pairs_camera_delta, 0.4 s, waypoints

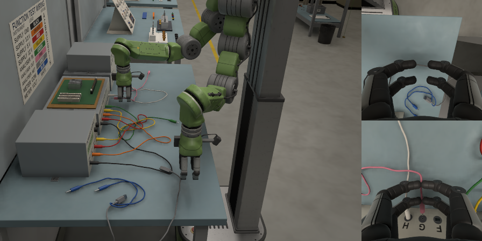R -256 -97 1674, -3 82 57, 5 58 -82, 0, tips 19 -8 132, 18 6 132, -18 8 131, -18 -8 131. L 23 165 1129, -5 87 49, 6 49 -87, 20, tips 18 18 130, 18 -18 131, -18 -18 130, -18 18 131. Base. Camera 781, 5 -87 -49

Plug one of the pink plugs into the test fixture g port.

R: position x=-4 y=+1 z=+0 rotation rx=+0.0 ry=+0.2 rz=+0.1 thumb thumb_x=+0 thumb_y=+8 thumb_z=-5 index index_x=+0 index_y=-11 index_z=-7 middle middle_x=+0 middle_y=-8 middle_z=-5 ring ring_x=+0 ring_y=+8 ring_z=-5 | L: position x=+0 y=+0 z=+0 rotation rx=-0.1 ry=-0.1 rz=+0.1 grip=+1 thumb thumb_x=+0 thumb_y=+0 thumb_z=+0 index index_x=+0 index_y=+0 index_z=+0 middle middle_x=+0 middle_y=+0 middle_z=+0 ring ring_x=+0 ring_y=+0 ring_z=+0 | base forward=+0 left=+0 turn_left=+0.0
